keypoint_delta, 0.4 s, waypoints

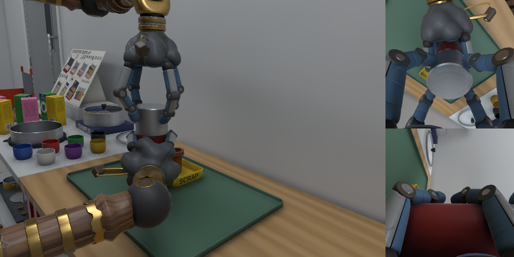R -96 257 720, -10 0 99, 69 -72 7, 24, tips 0 -23 171, 17 -1 170, -2 20 171, -16 1 171. L -90 152 663, 0 100 -1, -74 -1 -67, 69, tips 0 44 178, 44 -1 178, 0 -44 178, -44 0 177. Camera 370, 1 27 96, 100 -4 0

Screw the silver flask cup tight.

R500500500510489502489511500t497516491i479517487m518484491r517482491 L500499500492500563508500439t500477489i464502482m501534484r533500484
